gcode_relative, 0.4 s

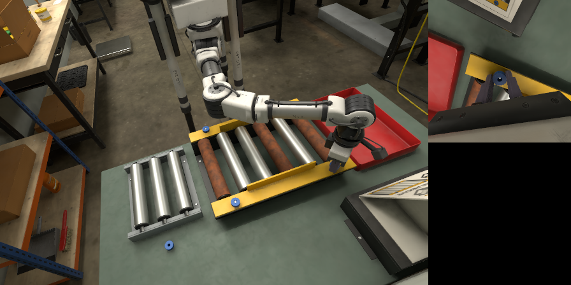R 824 220 119, 0 0 -100, 61 -79 0, 27. Base. Camera 1137 -170 768, -65 8 -76, 28 95 -15

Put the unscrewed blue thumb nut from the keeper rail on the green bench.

G91 G1 X0.0 Y-8.8 Z27.8 A0.0 B0.0 C-2.4 S20.9
